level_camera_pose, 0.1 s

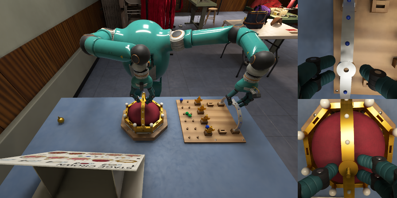R -37 453 462, -1 100 3, 100 1 1, 25, tips 0 -21 145, 12 21 146, -12 20 146. L 428 491 470, 0 100 1, -100 0 2, 33, tips 0 25 145, 12 -24 147, -12 -24 147. Base. Camera 1421, -1 70 72, 100 2 0
R491613366499600503600501501025t500500500i500500500m500500500 L607623368500600501400500502033t500500500i500500500m500500500 B500500500

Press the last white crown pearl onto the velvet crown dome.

R491613366499600503600501501031t500497500i500503500m500503500 L607623368500600501400500502024t500496501i500505500m500505500
